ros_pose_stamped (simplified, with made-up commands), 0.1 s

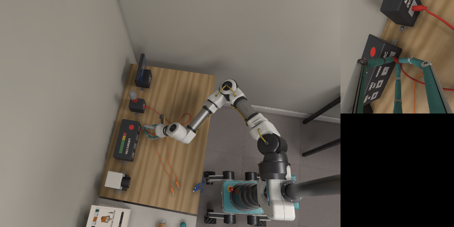R 686 -361 51, 70 -19 -69, -66 19 -73, 12, tips 0 -18 200, 9 6 200, -6 7 200. Camera 454 59 1619, 5 -32 -95, -100 -4 -4
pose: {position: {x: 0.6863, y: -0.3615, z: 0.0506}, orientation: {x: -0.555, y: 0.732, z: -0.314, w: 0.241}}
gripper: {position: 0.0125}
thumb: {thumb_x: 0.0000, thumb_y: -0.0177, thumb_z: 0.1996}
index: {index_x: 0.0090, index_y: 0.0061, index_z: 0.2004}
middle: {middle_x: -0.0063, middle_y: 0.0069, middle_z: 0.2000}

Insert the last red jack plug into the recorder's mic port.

pose: {position: {x: 0.6950, y: -0.3623, z: 0.0542}, orientation: {x: -0.554, y: 0.731, z: -0.315, w: 0.242}}
gripper: {position: 0.0000}
thumb: {thumb_x: 0.0000, thumb_y: -0.0177, thumb_z: 0.1997}
index: {index_x: 0.0014, index_y: 0.0039, index_z: 0.1980}
middle: {middle_x: -0.0006, middle_y: 0.0034, middle_z: 0.1978}
